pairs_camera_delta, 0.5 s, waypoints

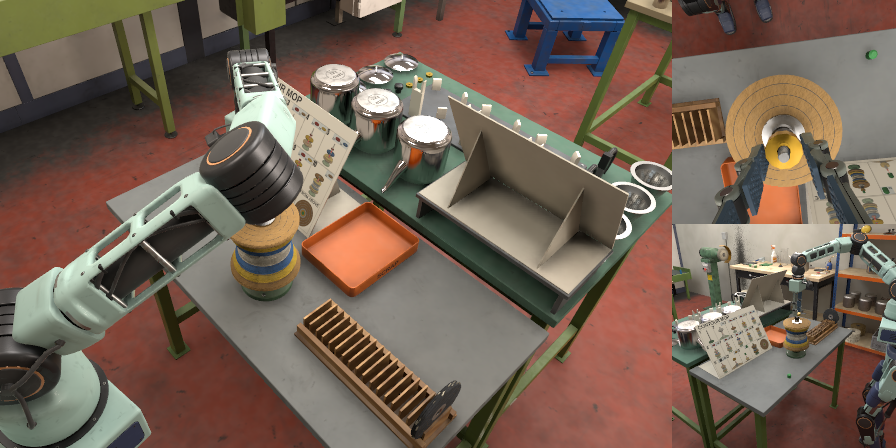R -154 -62 1123, -4 70 72, -77 -47 42, 39. Base. Camera 1046, 4 -70 -71

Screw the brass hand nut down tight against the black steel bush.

position x=-1 y=+0 z=+0 rotation rx=-0.6 ry=+11.6 rz=+11.8 grip=-9 | base forward=+0 left=+0 turn_left=+0.0
